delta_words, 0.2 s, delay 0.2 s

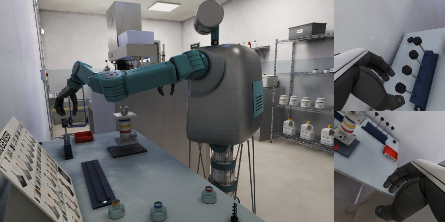R -3 135 1395, 0 100 0, -98 0 -18, 38, tips 14 20 124, 24 73 125, 7 73 125. L -472 178 1024, 1 100 1, 99 -1 -17, 42, tips 15 -18 125, 23 -75 125, 6 -75 125. Base. Camera 393, -1 18 98, 100 3 0

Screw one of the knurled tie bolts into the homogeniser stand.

R right 0 tipaway 0t500500500m500500500 L left 25 down 28 near 6 ccw 6 tipleft 1 open 1t500500499i500500500m500500500
